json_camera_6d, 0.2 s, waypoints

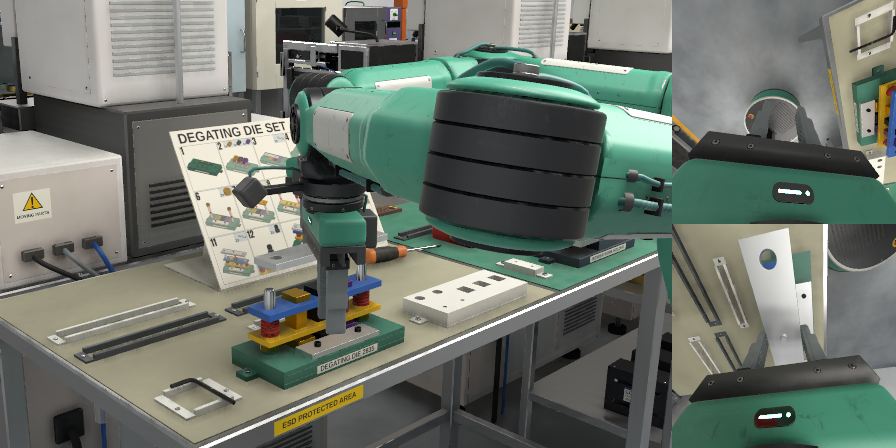R -18 28 1244, 0 96 27, 69 19 -69, 48. L -5 98 929, -1 96 27, -20 -26 94, 35. Base. Camera 522, 1 -96 -27
{"right": {"position": [-0.018, 0.028, 1.244], "rotation": [0.720, -0.190, 0.667, 0.694, 0.195, -0.694], "gripper": 0.048}, "left": {"position": [-0.005, 0.098, 0.929], "rotation": [-0.979, 0.042, -0.198, -0.202, -0.263, 0.943], "gripper": 0.035}, "base": [0.000, 0.000, 0.000]}

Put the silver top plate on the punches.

{"right": {"position": [-0.027, 0.051, 1.237], "rotation": [0.719, -0.185, 0.670, 0.695, 0.190, -0.693], "gripper": 0.038}, "left": {"position": [-0.004, 0.097, 0.929], "rotation": [-0.979, 0.042, -0.198, -0.202, -0.263, 0.944], "gripper": 0.035}, "base": [0.000, 0.000, 0.000]}
